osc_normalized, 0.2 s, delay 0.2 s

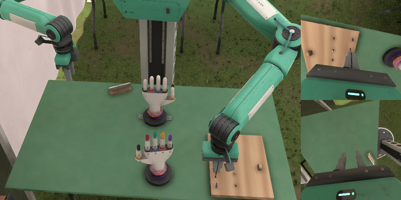R 435 -259 198, -1 1 -100, -100 -8 1, 31. L 681 313 66, 0 1 -100, 10 -100 -1, 1. Base. Camera 1388 207 1094, -69 -12 -71, -16 99 -1

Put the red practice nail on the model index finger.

[0.000, 0.000, 0.000, 0.000, 0.000, 0.000, 0.44, -0.137, -0.117, 0.202, -0.002, 0.010, -0.223, 1.00, 0.000, 0.000, 0.000]
